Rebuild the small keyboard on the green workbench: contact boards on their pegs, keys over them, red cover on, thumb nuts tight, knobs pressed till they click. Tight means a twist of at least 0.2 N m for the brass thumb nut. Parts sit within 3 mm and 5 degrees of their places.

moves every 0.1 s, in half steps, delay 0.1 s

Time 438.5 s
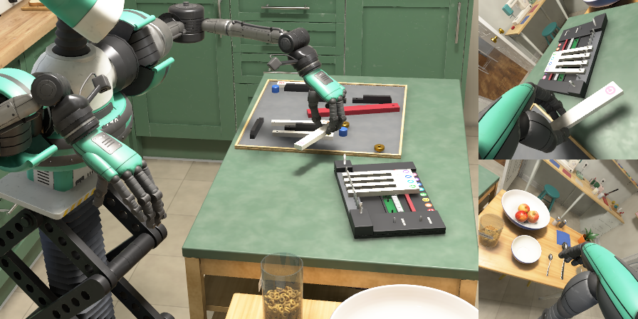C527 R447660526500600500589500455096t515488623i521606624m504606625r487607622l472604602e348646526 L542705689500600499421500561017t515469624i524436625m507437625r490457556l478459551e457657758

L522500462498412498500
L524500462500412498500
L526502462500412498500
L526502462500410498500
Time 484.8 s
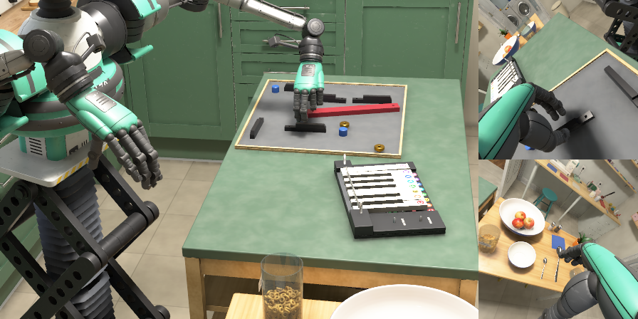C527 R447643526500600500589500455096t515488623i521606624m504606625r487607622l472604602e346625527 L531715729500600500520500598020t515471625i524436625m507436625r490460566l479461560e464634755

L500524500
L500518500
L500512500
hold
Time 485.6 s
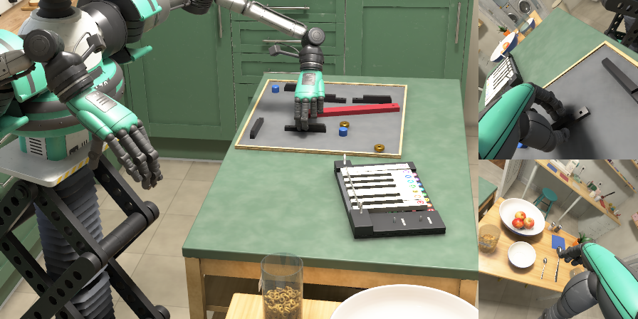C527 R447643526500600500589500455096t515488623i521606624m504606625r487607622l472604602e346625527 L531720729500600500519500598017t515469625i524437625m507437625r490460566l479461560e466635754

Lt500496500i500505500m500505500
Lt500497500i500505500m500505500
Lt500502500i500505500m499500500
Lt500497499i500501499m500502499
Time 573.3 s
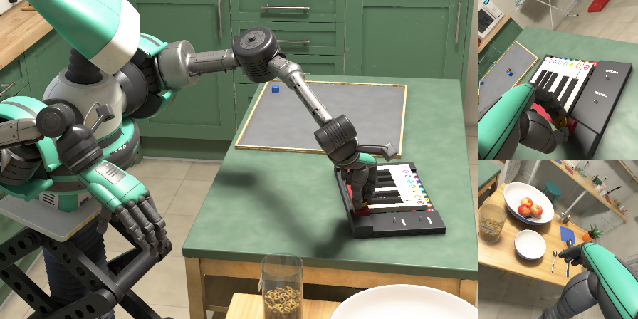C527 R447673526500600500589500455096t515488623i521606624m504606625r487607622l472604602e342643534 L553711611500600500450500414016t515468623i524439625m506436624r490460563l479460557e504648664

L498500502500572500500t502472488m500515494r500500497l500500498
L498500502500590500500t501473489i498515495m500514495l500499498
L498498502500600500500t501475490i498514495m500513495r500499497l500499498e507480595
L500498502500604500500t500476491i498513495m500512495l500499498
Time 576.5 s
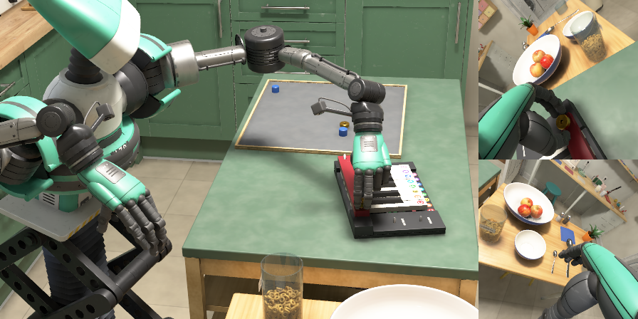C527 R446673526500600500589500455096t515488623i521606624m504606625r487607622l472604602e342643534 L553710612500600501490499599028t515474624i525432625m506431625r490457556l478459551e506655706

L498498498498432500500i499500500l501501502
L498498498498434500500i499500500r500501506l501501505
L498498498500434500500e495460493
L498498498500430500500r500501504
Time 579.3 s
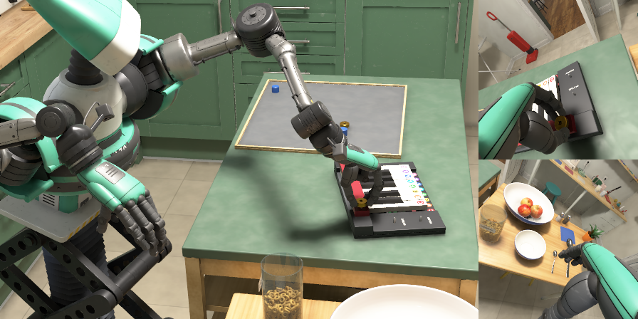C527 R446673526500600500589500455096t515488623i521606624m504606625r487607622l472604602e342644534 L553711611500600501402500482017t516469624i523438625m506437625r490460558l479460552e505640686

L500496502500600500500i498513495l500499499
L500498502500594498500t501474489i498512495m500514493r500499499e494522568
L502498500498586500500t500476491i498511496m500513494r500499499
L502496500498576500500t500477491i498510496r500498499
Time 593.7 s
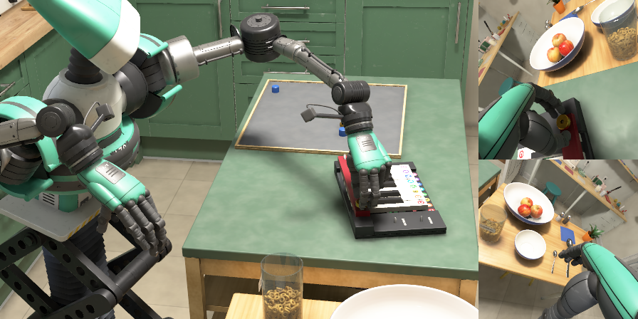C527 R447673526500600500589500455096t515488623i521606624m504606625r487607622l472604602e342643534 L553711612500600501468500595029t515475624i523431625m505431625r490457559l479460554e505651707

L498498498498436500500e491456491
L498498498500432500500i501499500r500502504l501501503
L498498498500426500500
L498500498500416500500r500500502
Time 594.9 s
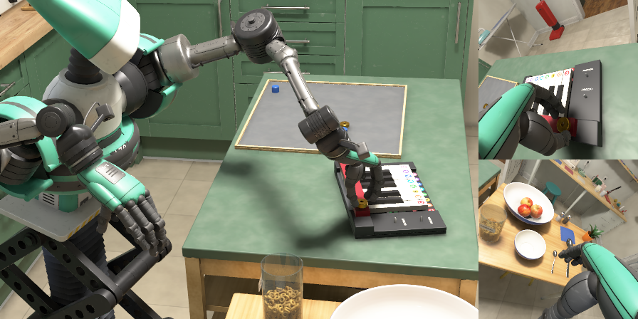C527 R446673526500600500589500455096t515488623i521606624m504606625r487607622l472604602e342643534 L554710612501600500425500433026t515474624i524432625m506433625r490460566l479461559e504642672

L496506500t500501500i500504500
Lt501497499i499501500m500503499
L498504500500500502500t502483495i499506498m499508496r500499498l500500498
Lt503471489i498511496m499513494r500500497l501500497
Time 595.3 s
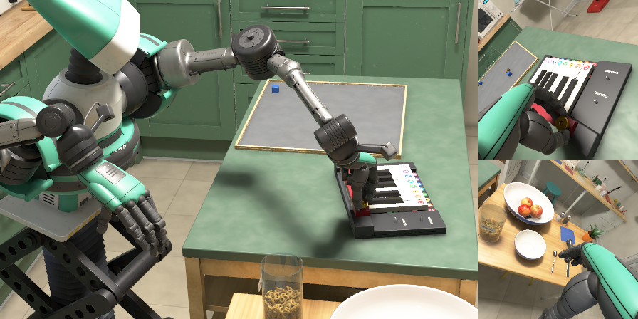C527 R447673526500600500589500455096t515488623i521606624m504606625r487607622l472604602e342643534 L554711611501600500450500414022t515473624i524436625m507436626r490460566l479461559e503647664

Lt503467487i498514495m499515493
Lt503471489r500500497l501499497
Lt503479493i498510497m500511496r500500497
L500500502500510500500l500500498e499488508
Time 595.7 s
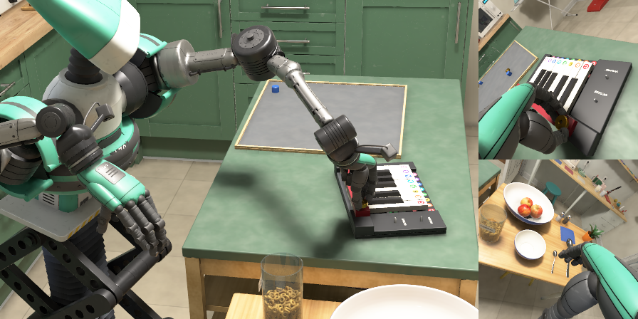C527 R446673526500600500589500455096t515488623i521606624m504606625r487607622l472604602e342643534 L553711611500600500450500414017t514469624i524437625m506437625r490460563l479461556e503647664

L500500502500534500500t503480493i499509497m500510496r500500497l500500498e503478528
L500500502500562500500l500500498
L500498500500586500500
L500498500500598500500t501479493i498510497r500499498l500499498e506474587
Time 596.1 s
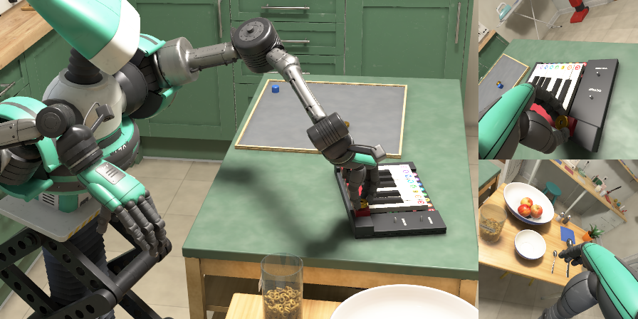C527 R446673526500600500589500455096t515488623i521606624m504606625r487607622l472604602e342643534 L553711611500600500431500428018t516470624i524437625m506437625r490460559l479460554e504643670

L498498502500602500500t501477491i498511496m499511495
L498498502500602498500t501474490i498512496m499513494
L500498500500602498500r499499499l500499499e497506594
L500498502500600500500t501473489i498514495
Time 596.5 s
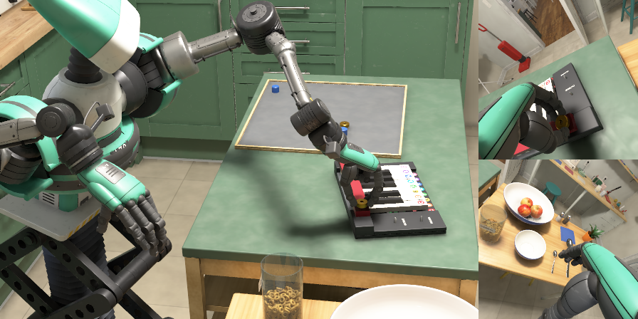C527 R447673526500600500589500455096t515488623i521606624m504606625r487607622l472604602e342643534 L553712611500600501400500494017t516469624i524436625m506437625r491459557l478459552e505640689

L500498502498596500500
L500498502498590500500t501474490r500499499e495524556
L500498502498580500500
L500498502500572500500
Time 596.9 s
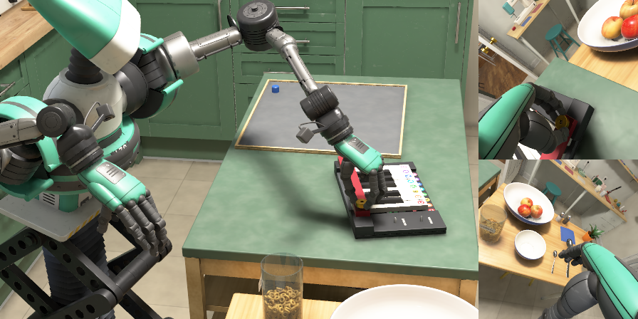C527 R447673526500600500589500455096t515488623i521606624m504606625r487607622l472604602e342643534 L553712612500600500420500560017t515469624i524436625m506437625r490458557l478458551e504644704

L500498502500568502500t502476491i498513496r500499499
L500498502500566502500
L500498502500568500500t501477492i498512496m500512495
L500498502500574500500
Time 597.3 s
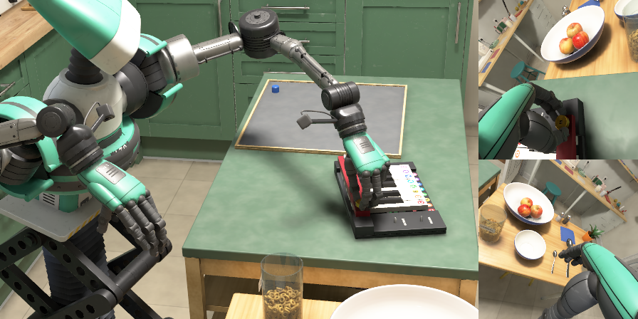C527 R447673526500600500589500455096t515488623i521606624m504606625r487607622l472604602e342643534 L553712612500600500460500592017t515469624i524436625m506437625r490457556l478458551e505651707

L500498502500580500500t501478492e514532461
L500500502500588500500t501479492
L500500502500596500500t501480493i498511496m500512495
L500500502500596500500m500511495
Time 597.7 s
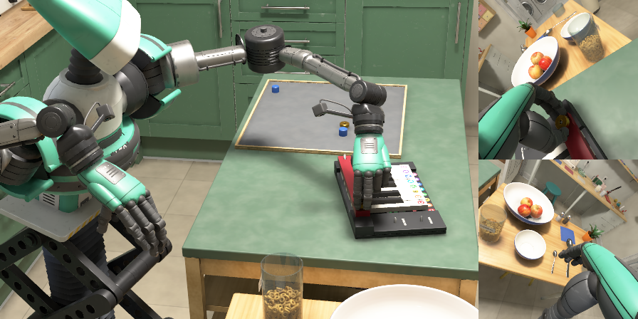C527 R447673526500600500589500455096t515488623i521606624m504606625r487607622l472604602e342643534 L553711612500600500517500599017t515469624i524436625m506437625r490457556l478458551e508659699

L500500502500584500500
L500500502502574500500
L498500502502552500500t500490497i499505499m500505498
Lt501500500i500499500m500500501
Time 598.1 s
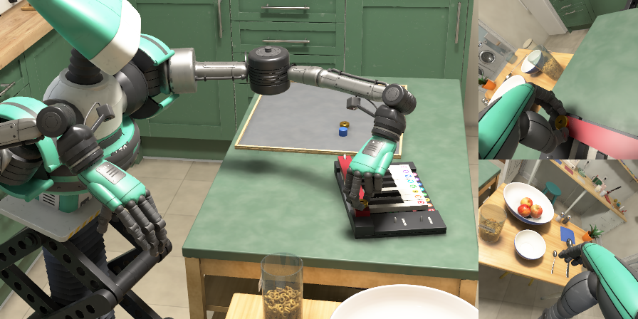C527 R447673526500600500589500455096t515488623i521606624m504606625r487607622l472604602e342643534 L554711611500600499575501566017t515469624i524436625m506437625r490457556l478458551e507663671

L500498504502496498500t501500500m500499500
L500498504502476498500t500501500i500497500m500498500e512490549
L502498504502452500500i500497500m500498499
L500496504500426500500t500502499i500496500m500497499
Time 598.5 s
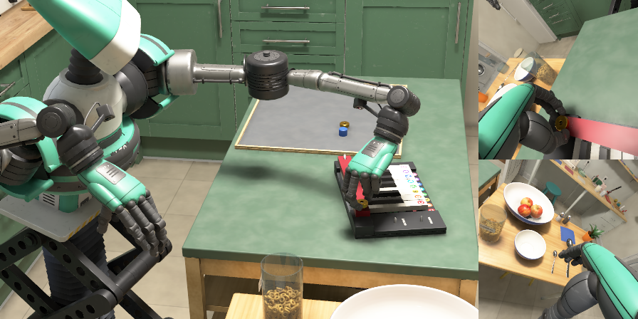C527 R447673526500600500589500455096t515488623i521606624m504606625r487607622l472604602e342643534 L553711612500600500574500567022t514472624i524435625m506435626r490457556l478458551e508662674

L500496504498408500500t500503499i500498500m500496500e500482629
L498494502498402500500t500502500
L498494502498404500500i500501500
L498496500496412498500t501501500r500501502l500501501e482466571
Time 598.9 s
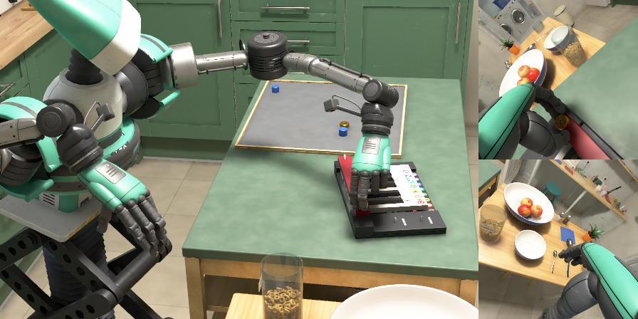C527 R447673526500600500589500455096t515488623i521606624m504606625r487607622l472604602e342643534 L553711612500600501523499597028t514474623i524432625m506431625r490457556l478458551e508659697

L498498500496420498500t501501500i500500501r500503503l501503503
L498498498498426500500r500502506l501502505
L498498498498432500500i500499501r500501504l500501503e489456509
L498498500498436500500t500501501i500499500r500500503l500500502
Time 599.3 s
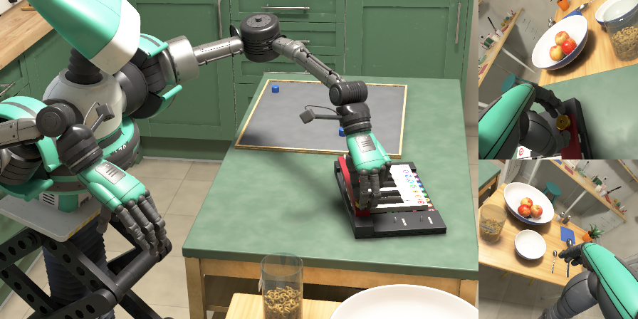C527 R447673526500600500589500455096t515488623i521606624m504606625r487607622l472604602e342643534 L553711612500600501464499593029t515475624i524432626m506431625r490460559l479461554e505651707

L498498500498434500500r500500502l500500502
L498498498500430500500r500500502
L498498496500422500500r500500502e500466458
L498500498500412500500r500500502l501500502
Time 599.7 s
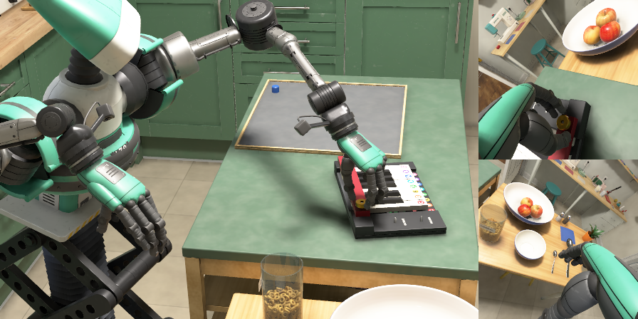C527 R447673526500600500589500455096t515488623i521606624m504606625r487607622l472604602e342643534 L553711612500600500424500565030t515476625i524431626m506431625r490460563l478461557e504643705

L500502498500402500500r500500502e503472426
L500500498500394502500r500500502
L500500498500388502500r500500502l500500501e499488396
L498504500502386502500l500500501
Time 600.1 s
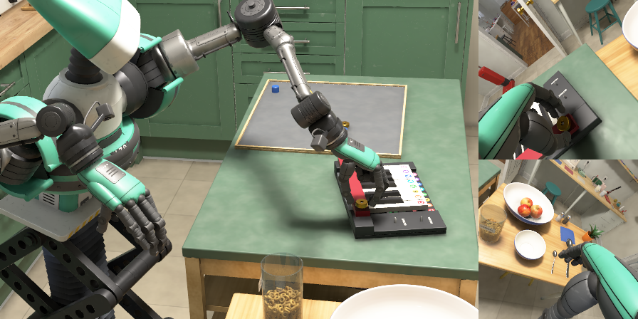C527 R447673526500600500589500455096t515488623i521606624m504606625r487607622l472604602e342643534 L553710612500600499400500501030t515476625i524431626m506431625r490460565l479461559e504638691

L500502498502388500500t500494500i500506500m500505500
L498504498502388502500e492536391
L496504498500404502500t500494500i500506500m500505500
L496504500502446502500t501497499i500502499m500501499
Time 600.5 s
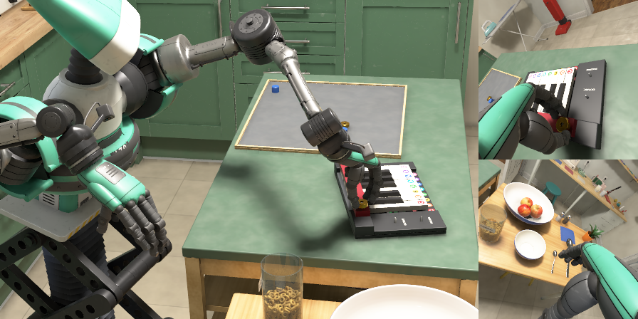C527 R447673526500600500589500455096t515488623i521606624m504606625r487607622l472604602e342643534 L554711611501600499431500428024t515473625i524435626m506434626r490460566l479461559e503641669

L498504500t501489497i499505498m500505498r500500498l500500499
L498504502500498502500t502479492i498510496m500510495r500500497l500500497
Lt503470488i497514495m500515494l501500497
Lt503469487i498514495m499515493r500500497
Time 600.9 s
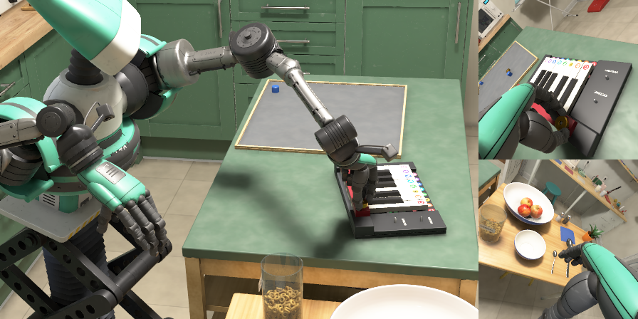C527 R447673526500600500589500455096t515488623i521606624m504606625r487607622l472604602e342644534 L554711611500600500450500413018t515470624i524438625m506436625r490460565l479461558e502645663

Li498515495r500500497l501499498
L498500502500510500500l500500498
L498500502500532500500i497514495m500515494r500500497l500500498
L498500502500560500500t502473489i497513496m500514495r500500497l500500498e507470551
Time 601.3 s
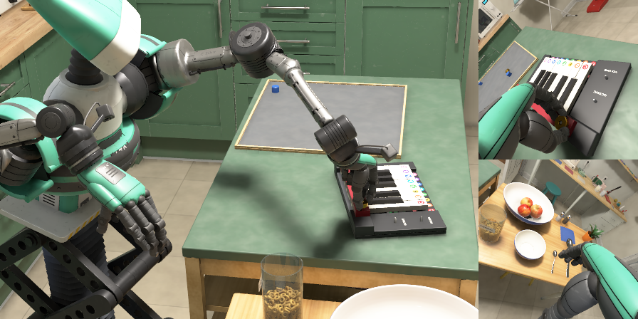C527 R447673526500600500589500455096t515488623i521606624m504606625r487607622l472604602e342644534 L554711611500600500448500415016t515468624i524439625m505436624r490460561l479460555e503645664

L498500502500584500500t501474490i498512496m500513495l500499498
L498500504500598500500t501476491i498511496m500512495r500499497l500499498
L498500504502604500500t501478492i498510496m500510495l500499498e505484599
L498500504502604500500t500480493i498509497m500509496
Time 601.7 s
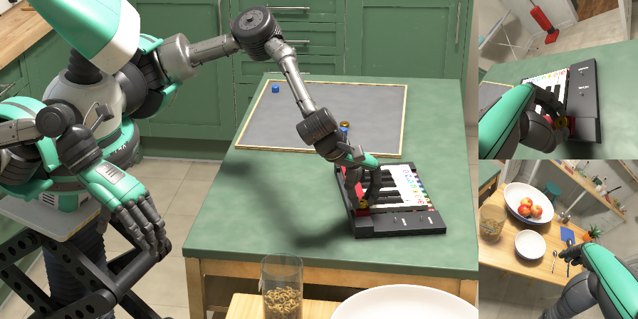C527 R446673526500600500589500455096t515488623i521606624m504606625r487607622l472604602e342643534 L553711611500600500411500455016t516469624i524439625m506436625r490460558l479460553e504639678

L498500504500604500500t499481493r499499499l500499499e499504596
L498498504500604500500
L500498504500600500500t499480493m500510496r499499499e495518576
L500500504498592500500t499479492i498511496m500511495r500498499
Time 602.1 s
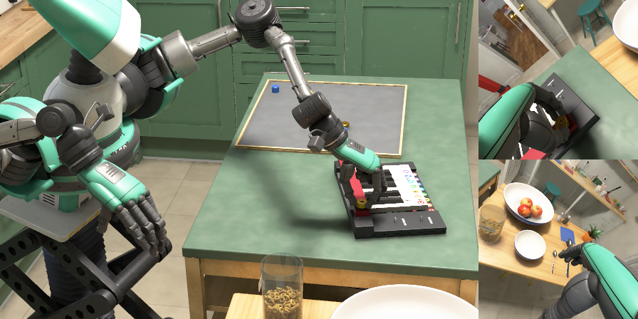C527 R447673526500600500589500455096t515488623i521606624m504606625r487607622l472604602e342643534 L553711611500600501404500528017t516468624i524438625m506436625r490458557l478459551e504639697

L502498504498582500500t500477492i498512496m500513495
L502498504498574500500
L502498504498568500500i498512496
L502500504500566500500
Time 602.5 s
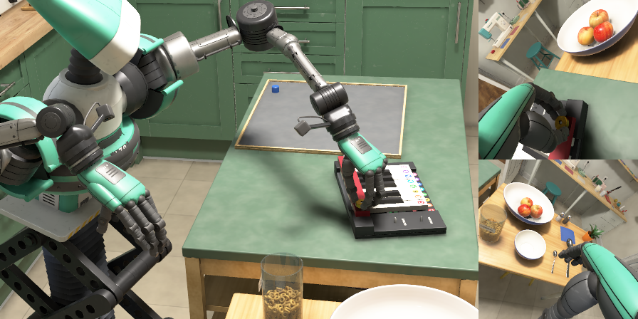C527 R447673526500600500589500455096t515488623i521606624m504606625r487607622l472604602e342643534 L553712611500600501438499578016t515468624i524438625m506436625r490457556l478459551e504646706

L502500502500568500500t500479492m499513495
L502500502498574500500t499480493i498511497m499512495e512536481
L504500504498580500500t499481493
L504500502500588500500m500511495
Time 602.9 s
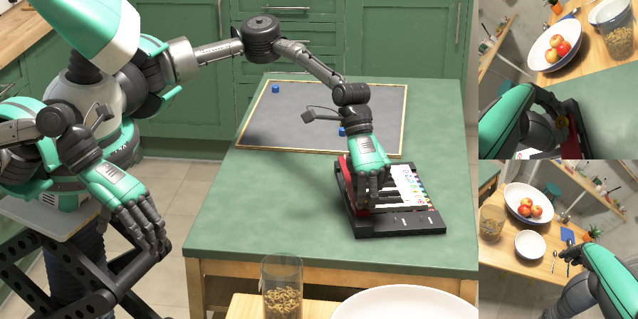C527 R446673526500600500589500455096t515488623i521606624m504606625r487607622l472604602e342643534 L553711612500600501483499599016t515468624i524438625m506436625r490457556l478459551e506654705

L504502502500596500500t499482494i499511496
L502502502500598500500t499483494i499510496
L502502502500586502500
L502502502500576502500i498509497
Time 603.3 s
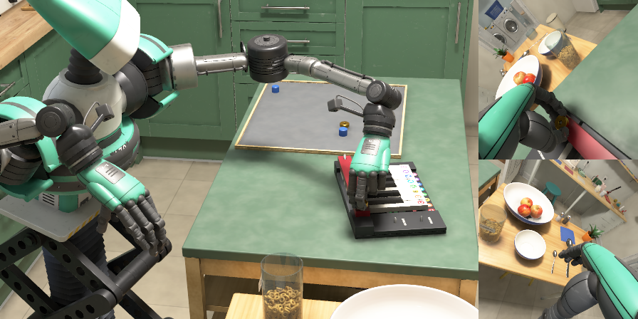C527 R446673526500600500589500455096t515488623i521606624m504606625r487607622l472604602e342643534 L553711612501600500548499588016t515468624i524438625m506435625r490457556l478459551e509661689

L500500502500556500500t500491498i499505499m500506498
Lt501500500i500500501m500501500
L500500500500498500500t500501500i500499500m500499500
L502500502500480500500t500501500i500498500m500498500e507490537
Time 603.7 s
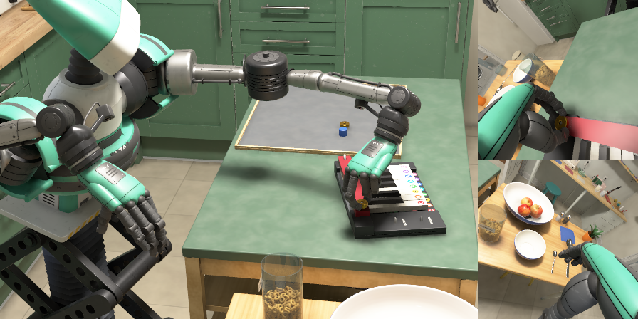C527 R447673526500600500589500455096t515488623i521606624m504606625r487607622l472604602e342643534 L553711612500600500578500563018t515470624i524438625m506435625r490457556l478459551e507663671

L502500502500456500500t500501500i500498500m500498500
L500496502500428500500t500502500i500497500m500498500
L500494502500412500500t500504500i500496500m500497500
L498492500498404500500m500497499e490474610
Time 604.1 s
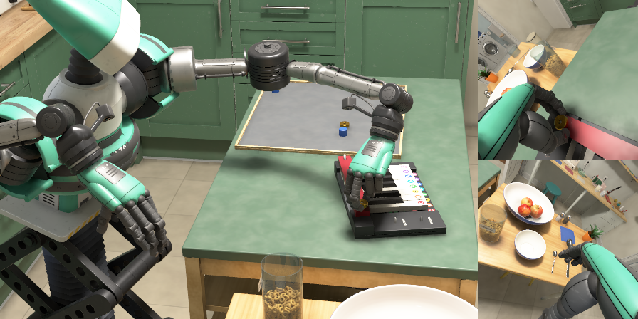C527 R447673526500600500589500455096t515488623i521606624m504606625r487607622l472604602e342643534 L553712612500600501555499583023t515471624i524434626m506432625r490457556l478459551e509661686

L498494498496404500500i500498499m500498500e484466591
L496496498496412500500m500501500r500501501l500500501
L496496498496420500500t500501500r500502503
L498498498498428500500i499500500r500504504l501502505e486454523
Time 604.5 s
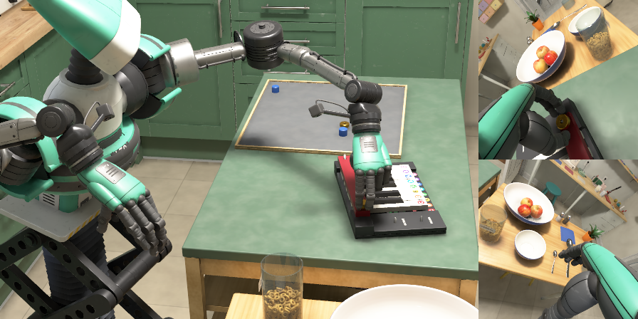C527 R447673526500600500589500455096t515488623i521606624m504606625r487607622l472604602e342644534 L553711612500600501491499600029t515474624i524431625m506429625r490457556l478459551e507655704

L498498498498434500500i499500501r500502506l500501503
L498498498498436500500l501503504
L498498498500436500500t500501500r500500503l501502503
L498498498500432500500r500500502e498472478
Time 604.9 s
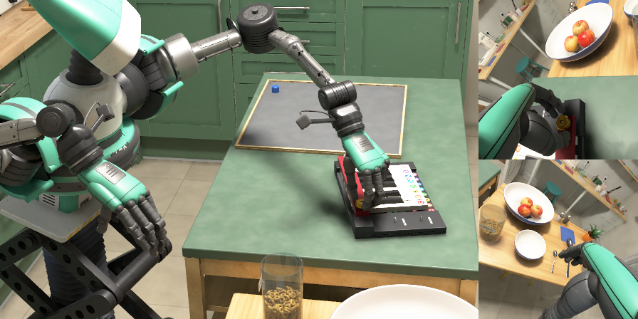C527 R447673526500600500589500455096t515488623i521606624m504606625r487607622l472604602e342644534 L553711612500600500444500583029t515475624i524431625m506431625r490460562l478460555e504646707

L500498498500424500500r500500502
L500500498500414500500r500500502l500500501
L500502498500404500500r500500502l500499501
L500500498500394500500
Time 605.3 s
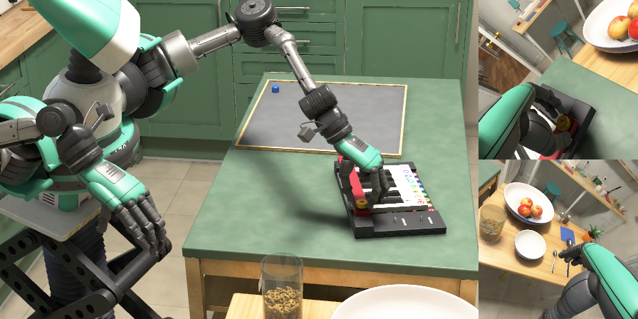C527 R446673526500600500589500455096t515488623i521606624m504606625r487607622l472604602e342643534 L553711612500600500409500541030t514476624i523431626m506431625r490460565l479462558e504640700

L500500498500390502500l500499501e503492398
L500500498500388502500
L498500498502386502500t501497500i500505500m500504500
L498504498502386502500t501495500i500506500m500505500e490530391
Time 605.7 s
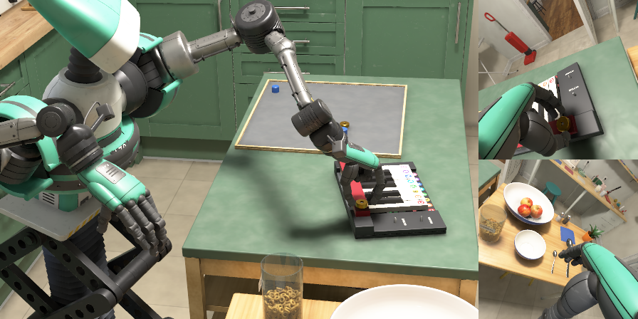C527 R447673526500600500589500455096t515488623i521606624m504606625r487607622l472604602e342643534 L554711611500600499407500465030t514476624i523431626m506431625r490460566l479461559e505639682

L498504498502402502500i500506500
L496506500502442502500t500496500i500504500m500505500
L496504500t500498499i500502499m500501499
Lt501486496i499508497m500507497r500499498l500500499
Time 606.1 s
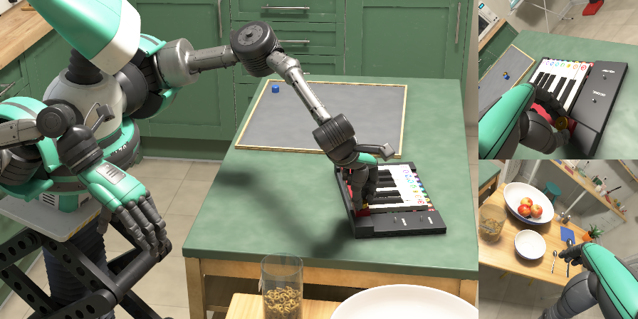C527 R447673526500600500589500455096t515488623i521606624m504606625r487607622l472604602e342643534 L554711611501600500448500415021t515472624i524436626m506435626r490460566l479461559e503645664

Lt503474490i498514495m500512494r500500497l501500497
Lt503469488i497517494m500515494
Lr500500497
Lt504471488i497517494m499515494r500500497l501500498
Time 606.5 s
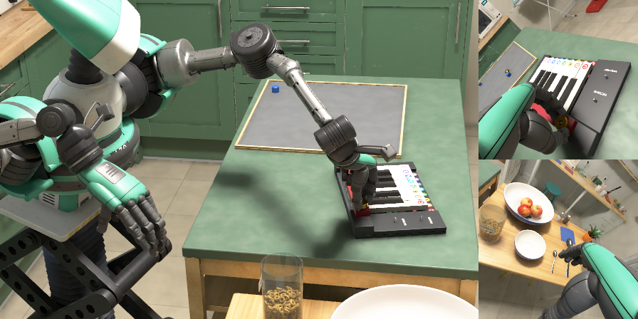C527 R447673526500600500589500455096t515488623i521606624m504606625r487607622l472604602e342643534 L554712611500600500449500414017t515469623i524438625m506437624r490460563l479461557e503645664

Lt503472489m499514494l500500498
L500500500500514500500t503474489i497516494m499513494r500500497l500500498
L500500500500534500500t503476491i497514495m500512495l500500498
L498500502500554500500t502478492i497513496m500511496r500499497l500499498
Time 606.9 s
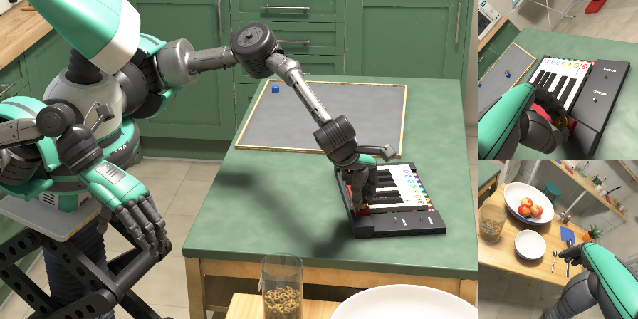C527 R447673526500600500589500455096t515488623i521606624m504606625r487607622l472604602e342643534 L554712611500600500443500418016t516469624i524438625m506437625r490460560l479461554e503644667

L498500502500568500500t501480493i497512496m500510496l500499498e506470563
L500500502500576500500t500481493m500509496
L500500502500580500500t500482494i498512496r499499498l500499499
L498500502500580500500l500499499e503492577
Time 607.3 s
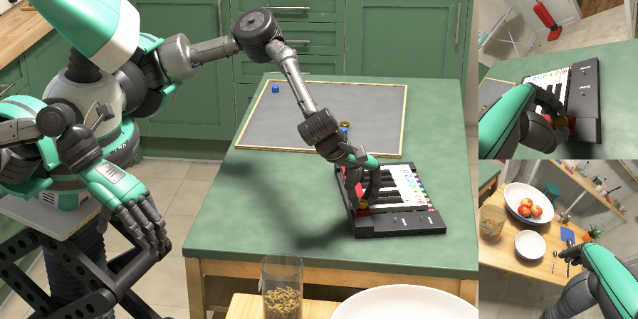C527 R447673526500600500589500455096t515488623i521606624m504606625r487607622l472604602e341643534 L553712611500600500414500450017t517469624i524437626m506437625r490459558l479460552e504640677

L498498502500580500500t500481494
L500500502500580500500r500498499l500499499e497500574
L500498502498580500500t499480493i497513495
L498498502498580500500
